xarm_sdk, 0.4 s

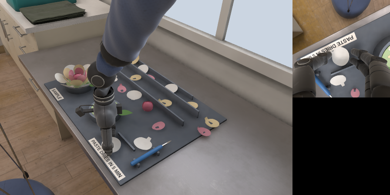R 285 -511 34, 2 1 -100, 77 64 2, 56, tips 0 -40 177, 15 38 178, -15 38 178. Base. Camera -132 -900 634, 69 41 -60, 53 -85 3
arm.set_servo_cartesian([284.6, -511.1, 33.8, 178.9, 0.2, 130.0])
arm.set_gripper_position(311)
arm.move_thumb(0.0, -39.9, 176.9)
arm.move_index(15.2, 38.4, 178.0)
arm.move_middle(-15.2, 38.3, 178.2)
base.move(0.0, 0.0, 0.0)

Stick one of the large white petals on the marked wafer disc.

arm.set_servo_cartesian([281.6, -514.8, 30.5, 178.8, 0.3, 129.9])
arm.set_gripper_position(272)
arm.move_thumb(0.0, -35.9, 176.9)
arm.move_index(15.2, 35.4, 178.0)
arm.move_middle(-15.2, 34.3, 178.2)
